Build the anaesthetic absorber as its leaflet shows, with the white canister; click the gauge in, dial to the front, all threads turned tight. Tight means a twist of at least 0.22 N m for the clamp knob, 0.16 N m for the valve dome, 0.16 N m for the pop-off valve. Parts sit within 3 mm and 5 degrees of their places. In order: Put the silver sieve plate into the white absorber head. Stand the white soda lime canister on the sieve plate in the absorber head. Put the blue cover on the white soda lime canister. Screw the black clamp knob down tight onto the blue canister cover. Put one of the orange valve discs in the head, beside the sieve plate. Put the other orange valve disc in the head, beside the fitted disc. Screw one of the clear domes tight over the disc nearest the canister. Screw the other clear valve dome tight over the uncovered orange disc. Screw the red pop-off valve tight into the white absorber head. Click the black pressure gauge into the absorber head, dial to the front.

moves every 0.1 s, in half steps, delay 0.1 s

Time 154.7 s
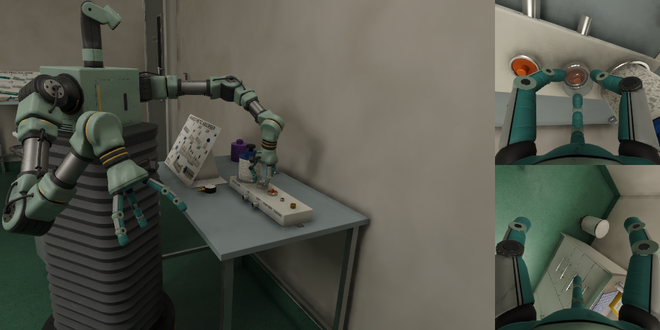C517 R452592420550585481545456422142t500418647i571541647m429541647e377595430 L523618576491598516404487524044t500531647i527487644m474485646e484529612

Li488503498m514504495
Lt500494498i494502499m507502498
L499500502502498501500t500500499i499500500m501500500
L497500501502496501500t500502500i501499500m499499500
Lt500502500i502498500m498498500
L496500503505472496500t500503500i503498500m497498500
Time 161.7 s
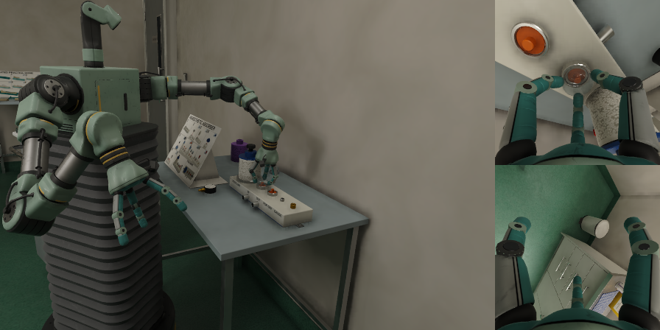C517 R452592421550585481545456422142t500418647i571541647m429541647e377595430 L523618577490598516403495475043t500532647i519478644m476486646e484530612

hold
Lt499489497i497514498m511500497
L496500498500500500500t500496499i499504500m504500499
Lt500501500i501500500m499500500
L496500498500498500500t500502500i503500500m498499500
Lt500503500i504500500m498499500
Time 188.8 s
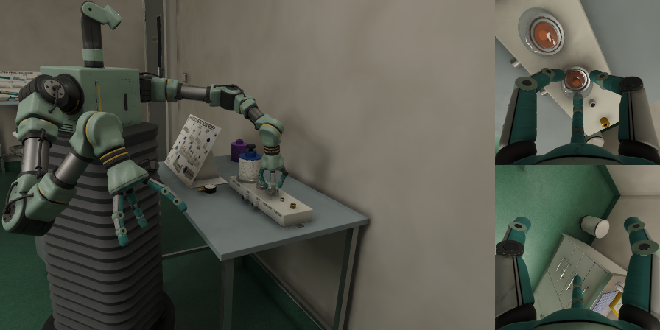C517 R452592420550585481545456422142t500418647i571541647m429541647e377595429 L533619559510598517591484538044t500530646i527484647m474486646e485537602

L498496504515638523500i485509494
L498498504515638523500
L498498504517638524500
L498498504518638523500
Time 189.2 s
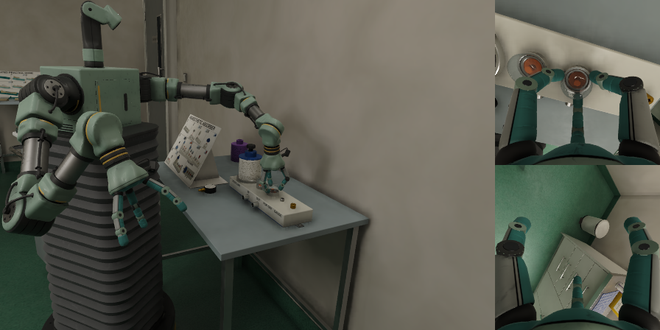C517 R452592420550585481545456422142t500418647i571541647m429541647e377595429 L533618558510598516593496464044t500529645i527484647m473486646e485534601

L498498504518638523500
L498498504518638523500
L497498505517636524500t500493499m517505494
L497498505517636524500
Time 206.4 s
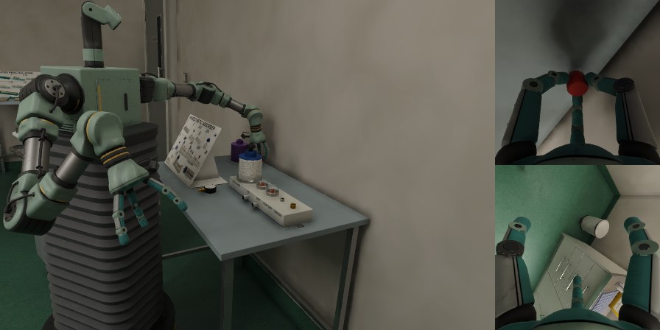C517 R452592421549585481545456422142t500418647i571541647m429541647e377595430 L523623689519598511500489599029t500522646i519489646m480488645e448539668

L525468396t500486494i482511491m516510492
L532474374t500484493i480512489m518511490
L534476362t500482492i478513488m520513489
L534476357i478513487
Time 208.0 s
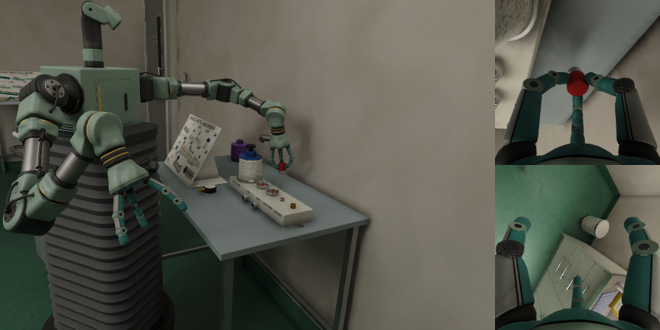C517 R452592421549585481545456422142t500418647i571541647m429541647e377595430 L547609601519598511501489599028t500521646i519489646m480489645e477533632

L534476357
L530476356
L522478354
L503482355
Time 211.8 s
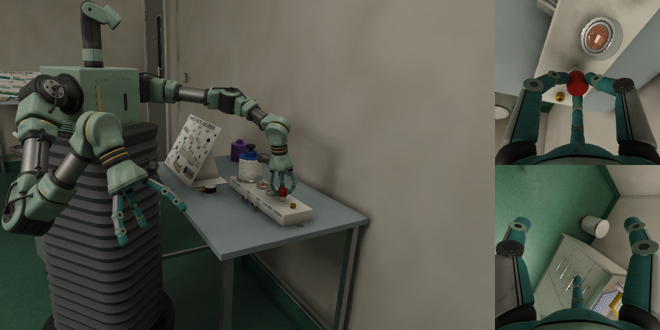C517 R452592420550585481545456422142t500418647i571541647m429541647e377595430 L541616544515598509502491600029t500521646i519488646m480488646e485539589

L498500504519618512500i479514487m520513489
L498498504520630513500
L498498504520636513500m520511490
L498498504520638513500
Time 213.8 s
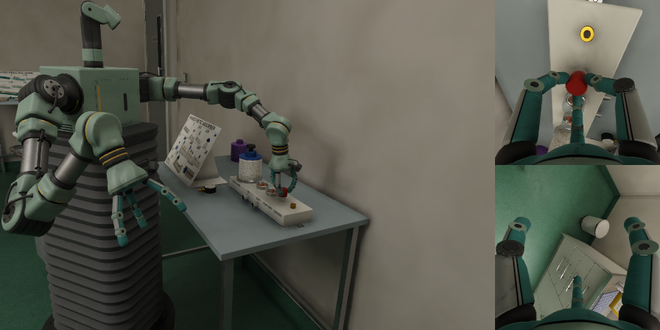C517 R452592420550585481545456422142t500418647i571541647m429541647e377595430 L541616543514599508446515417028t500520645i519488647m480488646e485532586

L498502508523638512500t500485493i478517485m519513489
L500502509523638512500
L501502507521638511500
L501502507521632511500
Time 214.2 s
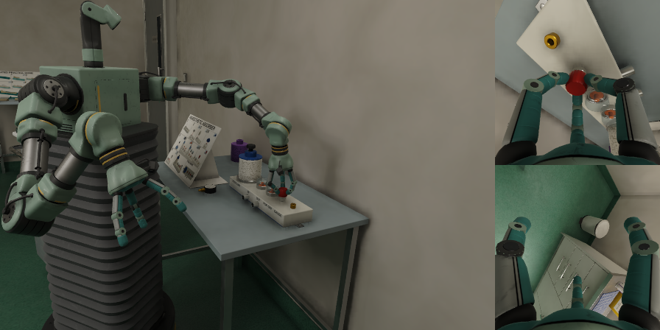C517 R452592420550585481545456422142t500418647i571541647m429541647e377595430 L541616543514599509406516470028t500520645i519488646m480488646e485532585

L499502506517596507500i479516486m521512488
L499502506510556503500
hold
hold
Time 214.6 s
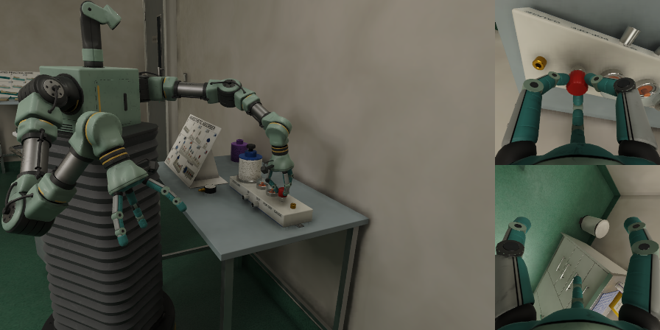C517 R452592420550585481545456422142t500418647i571541647m429541647e377595430 L541616543514599508405511530028t500520645i517488645m479489647e485531585

Lt500484494i481516488m522512487
hold
Lt500492498i490509495m512506495
L501500507502496496500t500500499i499500500m500500501
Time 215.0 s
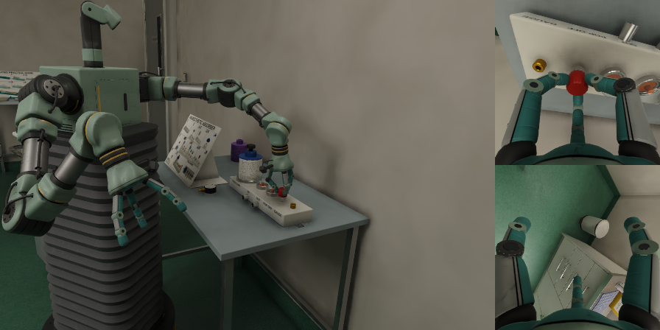C517 R452592420550585481545456422142t500418647i571541647m429541647e377595430 L541616543514599508406510532028t500521645i518488645m479489647e485531585

Lt500501500i501499500m499499500
L501500507501496498500t500503500i502499500m498499500
L499500506497472496500t500503500i502499500m497499499
L498498504490430493500
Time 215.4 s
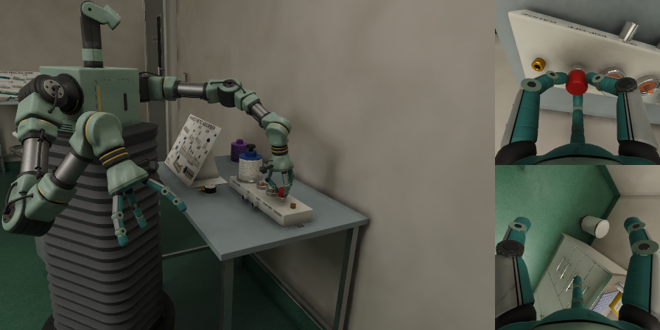C517 R452592420550585481545456422142t500418647i571541647m429541647e377595430 L541616544514599509405511531033t500523645i521486646m477488647e485531585

L496496503483392489500
L496496503480370487500m499499500
L496496503478362486500i499500499
L497496501478358486500
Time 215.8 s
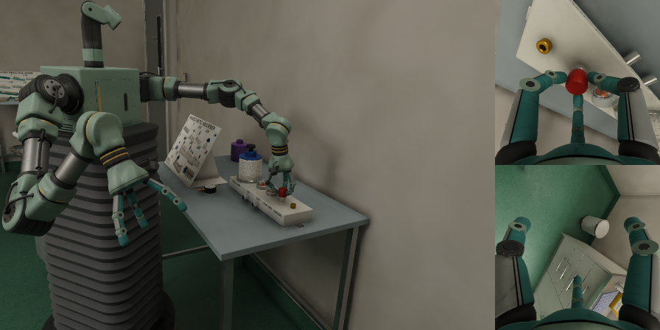C517 R452592420550585481545456422142t500418647i571541647m429541647e377595430 L541616544515598509408517466037t500525645i522486646m475487647e485532586

L497498501478356486500
L497498501478356486500
L498498504480356487500
L498498504480356487500
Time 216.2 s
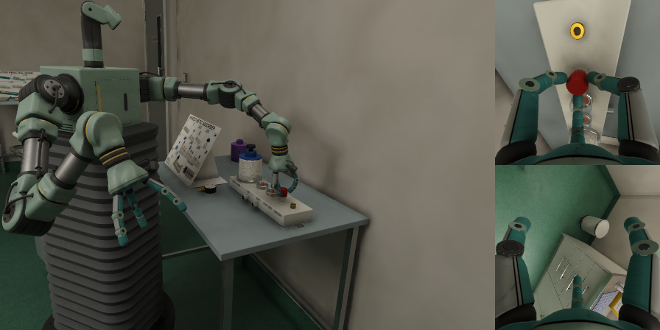C517 R452592420550585481545456422142t500418647i571541647m429541647e377595429 L541616544515598509461514409037t500526645i521486645m475487647e485533586

L498496504478356486500t500499499
L496498503478358486500t500498499
L498496504479358484500
L496498503478356486500
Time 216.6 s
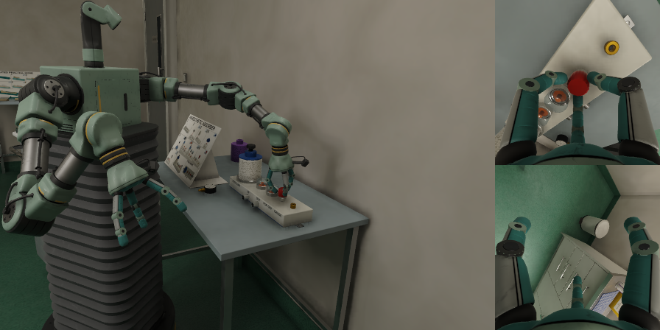C517 R452592420550585481545456422142t500418647i571541647m429541647e377595429 L541616544515599509529505404037t500525645i521486645m475487647e485534586

L498496504478356486500
L496498503478356486500
L496498503478356486500t500498500
L496498503478356486500
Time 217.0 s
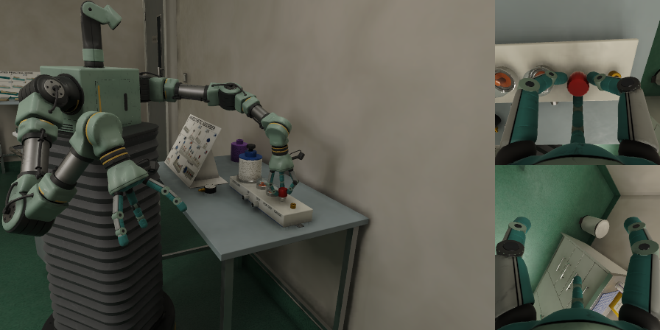C517 R452592420550585481545456422142t500418647i571541647m429541647e377595429 L541616544515598509588491453036t500525645i521486645m475487647e485535587

L496498503478356486500
L496496503480356487500
L496496503478356486500
L497496501478356486500
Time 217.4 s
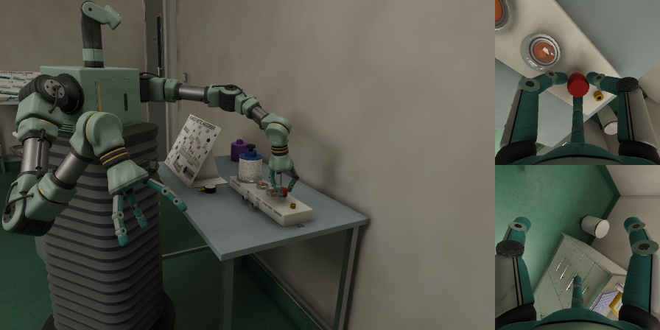C517 R452592420550585481545456422142t500418647i571541647m429541647e377595429 L541616544515598509594483531036t500524645i521486645m475487647e485536588

L496498503478356486500
L497498501478358486500t500500499
L497498501481382488500t500501502i499502502m505502500
L497498501488424494500t500504502
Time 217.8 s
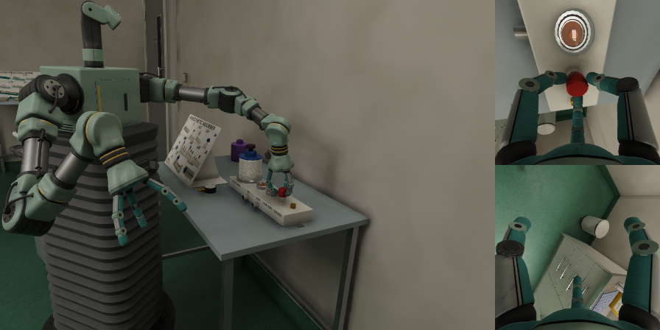C517 R452592420550585481545456422142t500418647i571541647m429541647e377595429 L541616544515598509535486593035t500524645i521486646m476487647e485539589

L496496503495464497500i498503501m505502500
Li496503500m502501500
L498498504500500500500t500495498i494504497m506503497
Lt500487496i486508493m515509493
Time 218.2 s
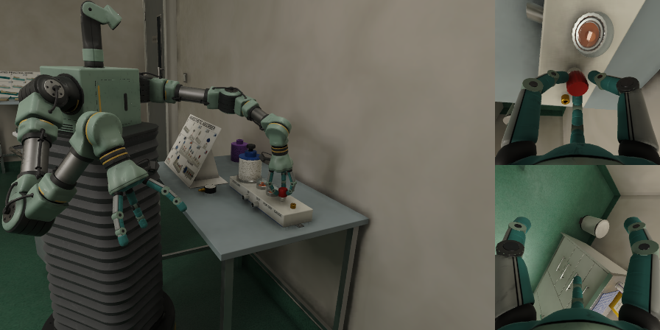C517 R452592420550585481545456422142t500418647i571541647m429541647e377595429 L541616544515598509520488597035t500527647i521488647m478487647e485539589

L498498504504526502500t500481492i478512487m522513487
L498496504511564506500t500484493i477513487m523513487
L498496504516602508500i478513487
L498496504519626512500m523512487
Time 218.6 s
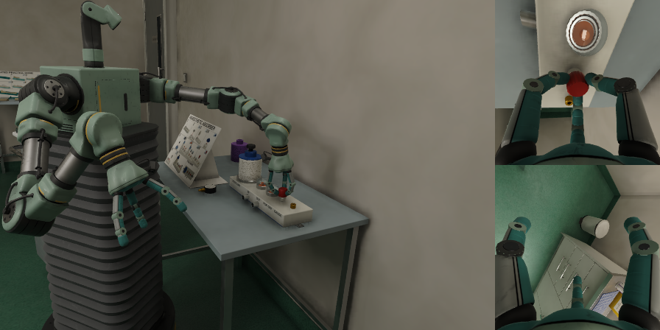C517 R452592420550585481545456422142t500418647i571541647m429541647e377595429 L541616544515598509539486591028t500522645i519489646m480489646e485539589

L498496504520638513500
L498496504522642514500m523511488
L498496504522644514500
L496496503523646512500
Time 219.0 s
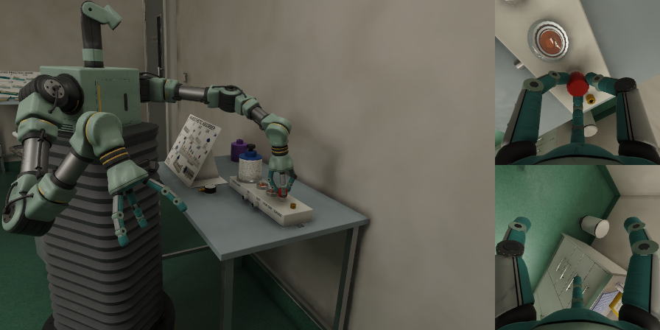C517 R452592420550585481545456422142t500418647i571541647m429541647e377595429 L541616544515599509594483529028t500522645i519489646m480490645e485537588

L498496504523646512500
L498496504523646512500i479513487m522509489
L497496505525644513500t500486494i481511489m520508492
L497498505525646513500t500484493i479512487m522509490
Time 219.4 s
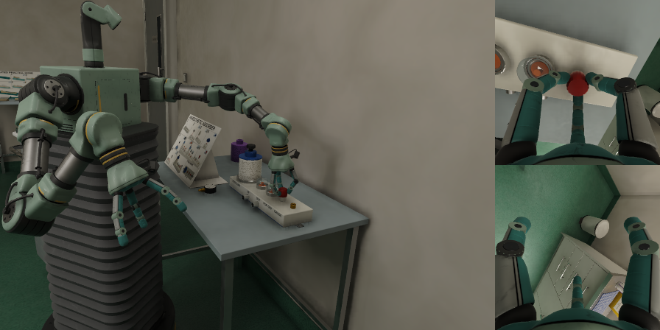C517 R452592420550585481545456422142t500418647i571541647m429541647e377595429 L541616544515599508591490460028t500522645i519490646m481490645e485535588

L497498505525646513500
L497498505523646512500i478513487
L497498505523644512500
L497498505523646512500
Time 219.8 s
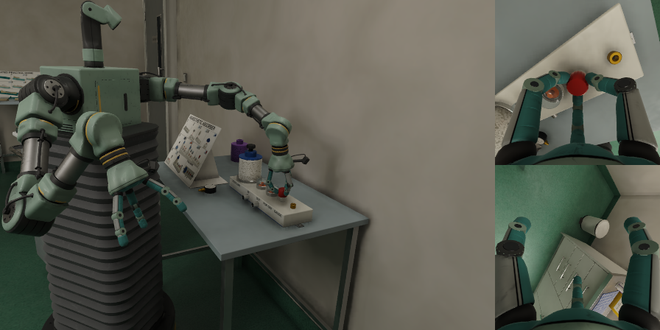C517 R452592420550585481545456422142t500418647i571541647m429541647e377595429 L541616543515599508525504403028t500522645i519489647m481489645e485534587

L497500505525646513500
L497500505525646513500
L497500505526644511500i477513485
L496500507523644512500
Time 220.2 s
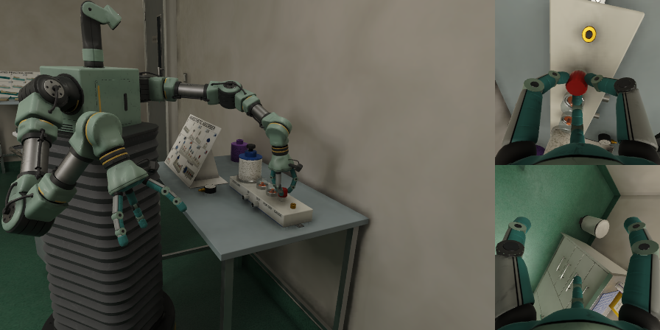C517 R452592420550585481545456422142t500418647i571541647m429541647e377595429 L541616543514599508448515416028t500520644i519488647m480488646e485533586

L498500508523646512500
L498500508523646512500t500487495i477515485m523512487
L499500506524646510500
L499500506524646510500
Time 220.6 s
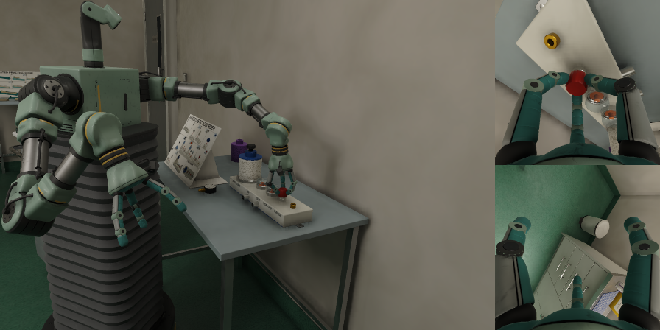C517 R452592420550585481545456422142t500418647i571541647m429541647e377595429 L541616543514599508406516471028t500520644i519488646m480488647e485532586

L499500506520622508500t500488495i479514487m524511486
L501500507515580506500
hold
hold
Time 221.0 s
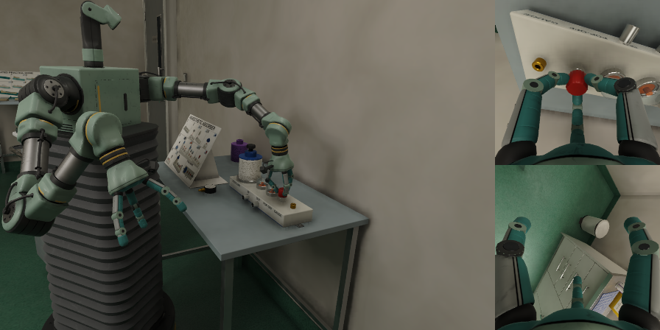C517 R452592420550585481545456422142t500418647i571541647m429541647e377595430 L541616543514599508406511532028t500521644i518488646m480488647e485531585

hold
Lm525510486
hold
Lt500490496i484511492m520508490
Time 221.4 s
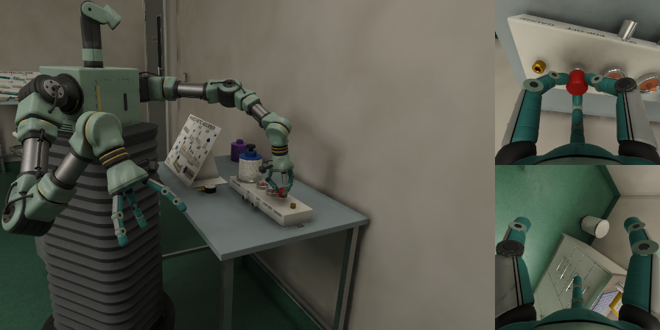C517 R452592420550585481545456422142t500418647i571541647m429541647e377595430 L541616543514599509407510536028t500521644i518488645m480488647e485531585

L499500506501498498500t500497499i494504498m507503497
L499500506501496498500t500501500i500499500m499500500
Lt500502500i501499500m498499500
L500500504499488497500t500503500i502498500m497499500
L498500504494452495500m497499500
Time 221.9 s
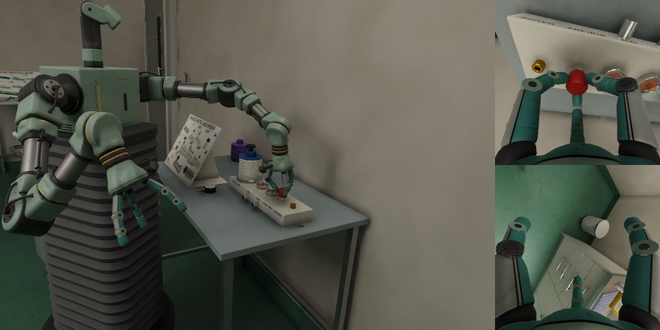C517 R452592420550585481545456422142t500418647i571541647m429541647e377595430 L541616544514599509407510535032t500523645i521487646m479487647e485531585

L498498504487410491500t500502500
L496498503481378488500
L496496503480364487500
L496498503478358486500
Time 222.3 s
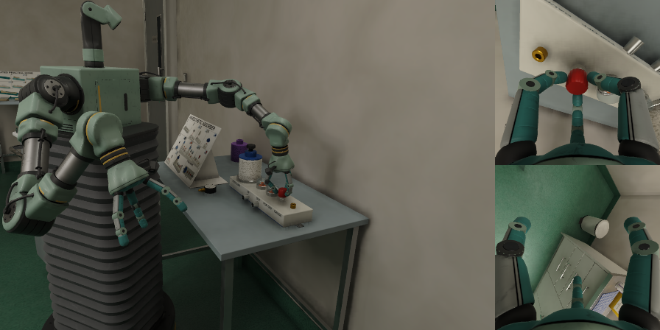C517 R452592420550585481545456422142t500418647i571541647m429541647e377595430 L541616544515598509401515497037t500526645i522486646m476486647e485532585

L496498503478356486500t500498500
L496498503478356486500
L497498501478356486500
L499498502478356486500
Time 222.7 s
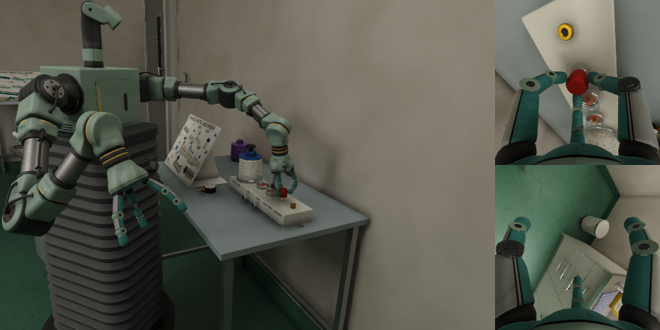C517 R452592420550585481545456422142t500418647i571541647m429541647e377595429 L541616544515599509441516421036t500525645i522486646m476486647e485533586

L499496502478354486500t500498499
L498496504478354486500t500498499
L498496504478354486500t500497499
L496498503478356486500
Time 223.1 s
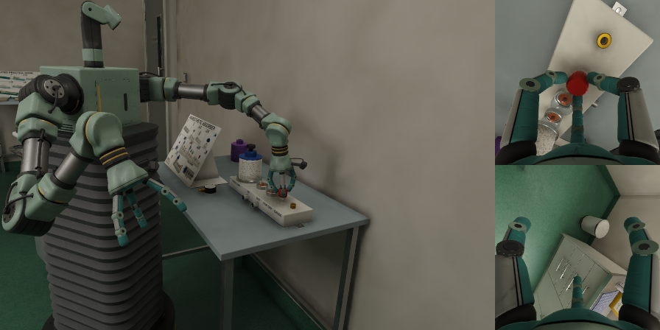C517 R452592420550585481545456422142t500418647i571541647m429541647e377595429 L541616544515599509517506402036t500525645i522486646m476486647e485534586

L496498503478356486500
L497498505480356487500
L495498504480354487500t500498499
L497498505480354487500
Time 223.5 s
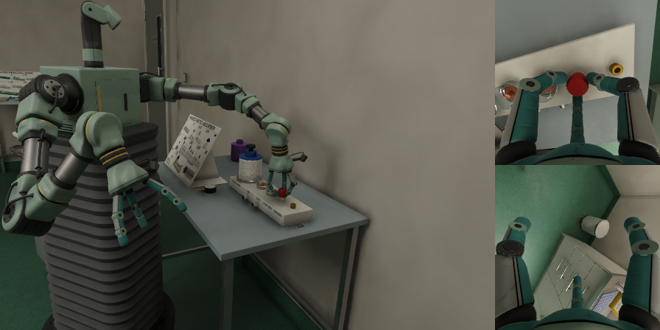C517 R452592420550585481545456422142t500418647i571541647m429541647e377595429 L541616544515599509582493443036t500524645i522486646m476486647e485535587

L496498503478356486500
L496496503478356486500
L496496503478356486500
L496496503478354486500
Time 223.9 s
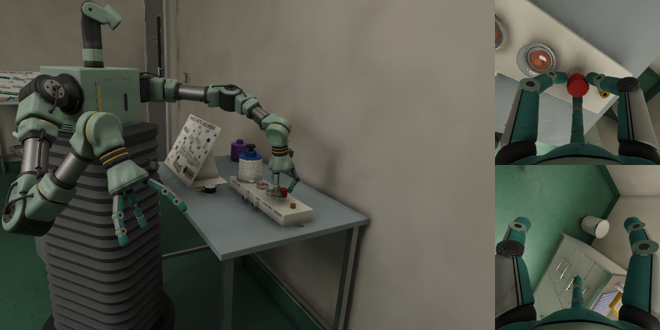C517 R452592420550585481545456422142t500418647i571541647m429541647e377595429 L541616544515599509597484520035t500524644i522486646m476486647e485537588

L496498503478354486500
L496498503478356486500
L497498501480364487500t500504502i498503501m506503499
L497496501485400490500t500505502
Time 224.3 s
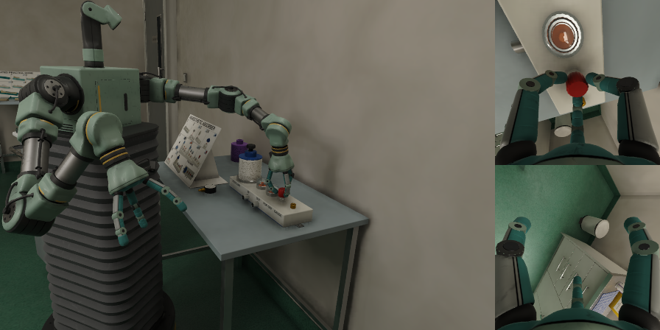C517 R452592420550585481545456422142t500418647i571541647m429541647e377595429 L541616544515599509552485584035t500523644i522486646m476486647e485538589

Lt500505502i497503500m506503499
L496496503497478496500t500499500i496502498m505503498
L498498504500496500500t500491497i487506494m513509493
L498498504500502500500t500484494i480511489m521514488
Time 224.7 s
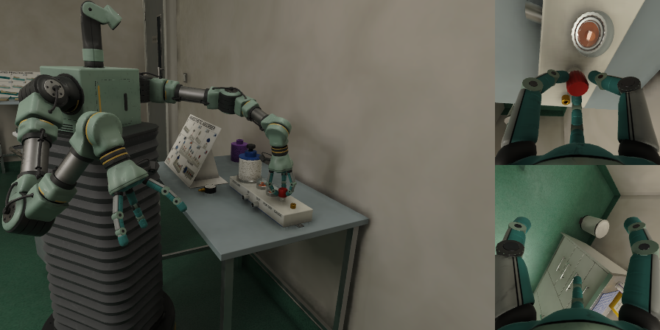C517 R452592420550585481545456422142t500418647i571541647m429541647e377595430 L541616544515598509521488597034t500527646i521489647m480486647e485539589

L498496504502510501500t500484493i477512487m523515486
L498496504507544504500t500486494
L498496504512582506500
L498496504517616511500i479511488m523513487
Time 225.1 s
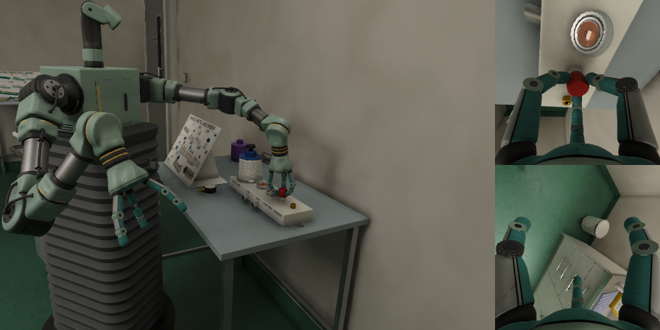C517 R452592420550585481545456422142t500418647i571541647m429541647e377595429 L541616544515598509527487595029t500523645i519490646m480488646e485539588

L498496504520634513500
L498496504522642514500m523512487
L498496504522644514500
L498496504522646514500
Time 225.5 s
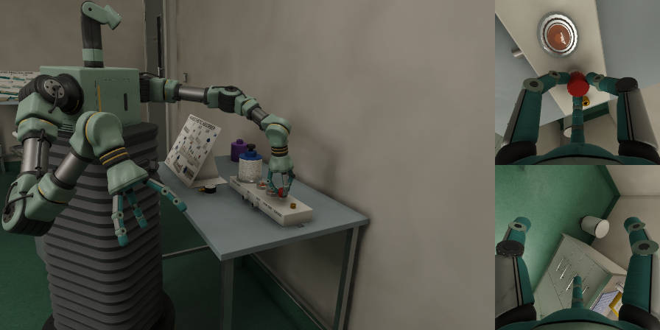C517 R452592420550585481545456422142t500418647i571541647m429541647e377595429 L541617544515599509586483548028t500523645i519490646m481489645e485537588

L498496504522646514500i479512488m523510489
L498496504523646512500
L497496505523646512500
L497496505523646512500
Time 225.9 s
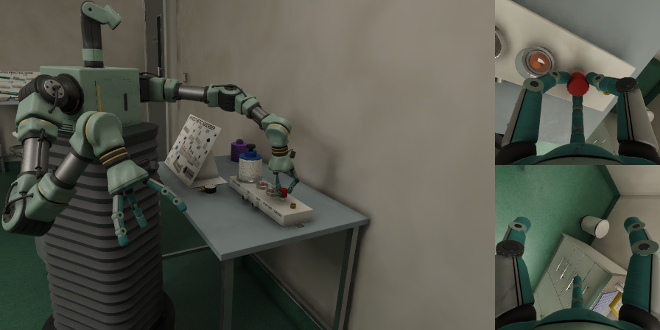C517 R452592420550585481545456422142t500418647i571541647m429541647e377595429 L541616543514599508595489470028t500523645i519490646m481489645e485535587

L498496504523646512500
L498498504525646513500
L498498504525646513500i478512486m522509489
L498498504523646512500
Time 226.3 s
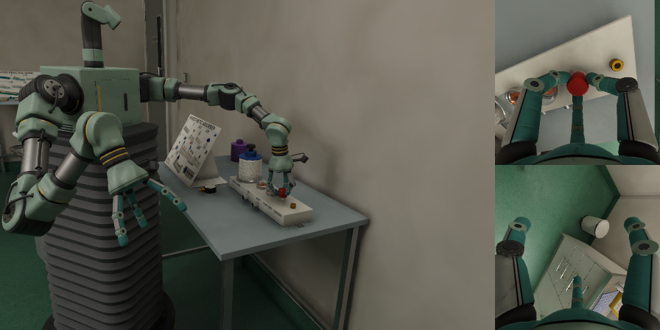C517 R452592420550585481545456422142t500418647i571541647m429541647e377595430 L541616544514599508544501410028t500522645i520490647m481489645e485534586

L497498505523646512500
L497498505523646512500
L497498505524646510500t500488495i478513485m523509488
L497498505524646510500
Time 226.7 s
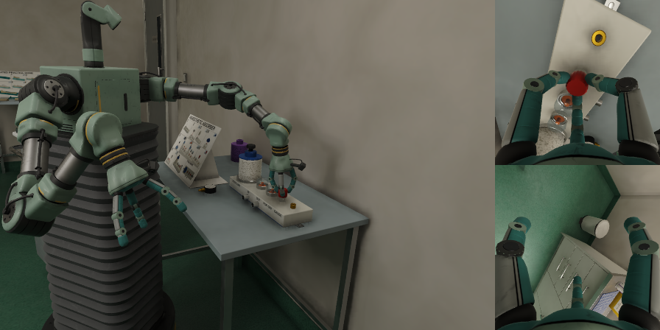C517 R452592420550585481545456422142t500418647i571541647m429541647e377595430 L541616543514599508475511404028t500521644i519489647m481488646e485533586

L497498505524646510500
L499498506525644513500
L499498506525644513500
L499498506525646513500t500490497i478514486m524511487
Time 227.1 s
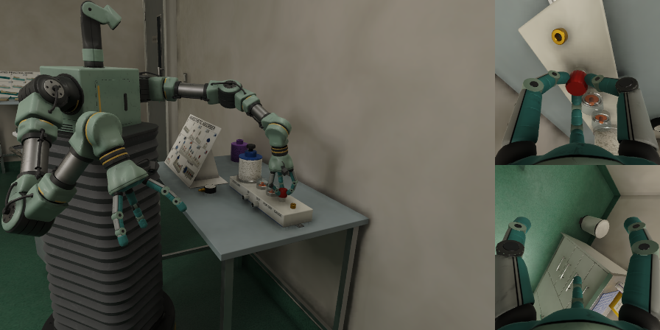C517 R452592420550585481545456422142t500418647i571541647m429541647e377595429 L541616543514599508413517453028t500521643i519489646m481487646e485532586

L499498506521638511500
L499498506517602507500
hold
hold
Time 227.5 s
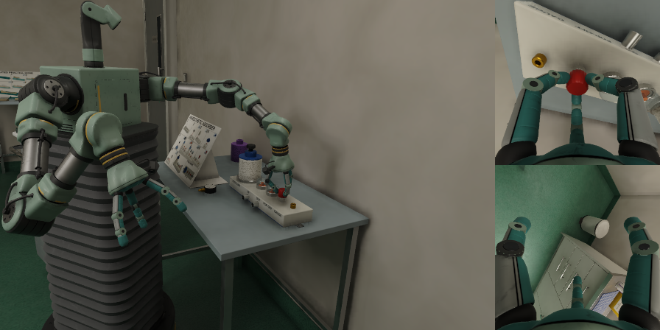C517 R452592420550585481545456422142t500418647i571541647m429541647e377595429 L541616543514599508405511529028t500522644i519490645m482487647e485531585

L497498505503508499500
Lt500488495i478512487
hold
hold
